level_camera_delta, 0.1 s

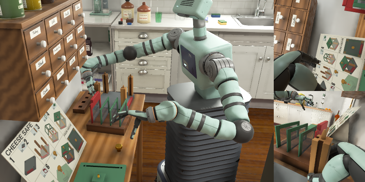R -226 743 1418, 56 80 -22, -22 -11 -97, 23, tips 15 22 104, 17 57 105, 3 57 104. L -58 644 926, -63 71 -32, 76 50 -41, 81, tips 13 10 103, 18 -89 104, 3 -90 105. Base. Camera 1583, 0 45 89, 100 0 0

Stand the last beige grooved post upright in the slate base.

R499501501500499500485t497518494i500487497m500495498 L500500500t500500500i500500500m500500500 B500500500
